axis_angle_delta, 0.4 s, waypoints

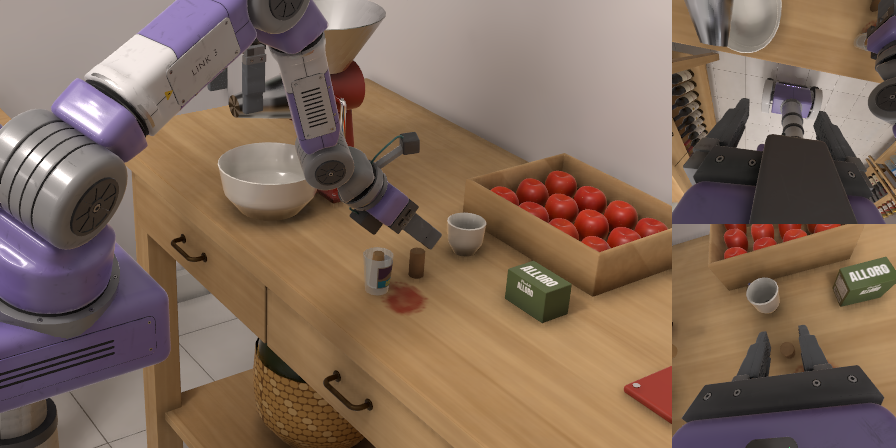R 608 -59 75, 74 -5 -67, -6 -100 0, 41. L 408 134 262, 0 0 -100, 0 -100 0, 94. Camera -315 -1191 819, 50 74 -45, 83 -55 3

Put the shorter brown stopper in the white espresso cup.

right position: -0.1 0.0 -2.1; rotation: 0.09 -0.95 0.28 0.2
left position: 0.0 0.0 0.0
